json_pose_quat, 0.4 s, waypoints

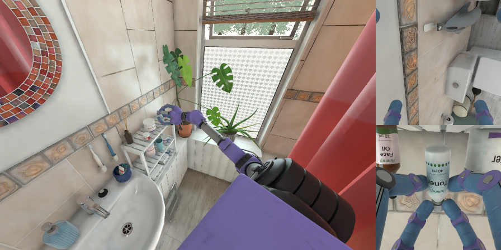R 786 -444 515, 91 40 -14, -21 71 67, 32, tips 0 -31 177, 29 1 177, 1 21 173, -24 1 175. L 351 371 755, 41 15 -90, -22 -94 -25, 195, tips 0 110 179, 110 0 179, 0 -110 179, -110 0 179. Head -43 35. Camera 84 -60 971, 60 -55 -58, -68 -73 0
{"right": {"position": [0.786, -0.444, 0.515], "rotation": [0.549, 0.123, 0.745, 0.359], "gripper": 0.032, "thumb": [0.000, -0.031, 0.177], "index": [0.029, 0.001, 0.177], "middle": [0.001, 0.021, 0.173], "ring": [-0.024, 0.001, 0.175]}, "left": {"position": [0.351, 0.371, 0.755], "rotation": [0.104, -0.965, 0.136, -0.198], "gripper": 0.195, "thumb": [0.000, 0.110, 0.179], "index": [0.110, 0.000, 0.179], "middle": [0.000, -0.110, 0.179], "ring": [-0.110, 0.000, 0.179]}, "head": [-0.748, 0.619]}

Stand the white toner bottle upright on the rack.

{"right": {"position": [0.785, -0.444, 0.506], "rotation": [0.603, 0.113, 0.672, 0.414], "gripper": 0.017, "thumb": [0.001, -0.025, 0.175], "index": [0.017, -0.007, 0.172], "middle": [0.000, 0.021, 0.173], "ring": [-0.025, 0.002, 0.175]}, "left": {"position": [0.351, 0.371, 0.754], "rotation": [0.105, -0.965, 0.136, -0.197]}}
